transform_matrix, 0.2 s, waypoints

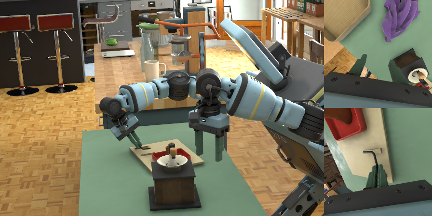R 590 -360 832, -50 0 -86, 86 -2 -50, 4. L 613 330 1042, 1 0 -100, 40 -92 0, 60. Base. Camera 1257 1610 1626, -35 -89 -30, -92 38 -4
right matrix: 0.018 0.863 -0.505 0.590 1.000 -0.018 0.004 -0.360 -0.006 -0.505 -0.863 0.832; gripper: 0.004
left matrix: 0.918 0.395 0.008 0.613 0.395 -0.919 0.000 0.330 0.007 0.004 -1.000 1.042; gripper: 0.060
base: 0.000 0.000 0.000

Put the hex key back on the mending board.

right matrix: 0.019 0.863 -0.505 0.582 1.000 -0.019 0.005 -0.360 -0.005 -0.505 -0.863 0.819; gripper: 0.000
left matrix: 0.919 0.395 0.008 0.613 0.395 -0.919 0.000 0.330 0.008 0.003 -1.000 1.042
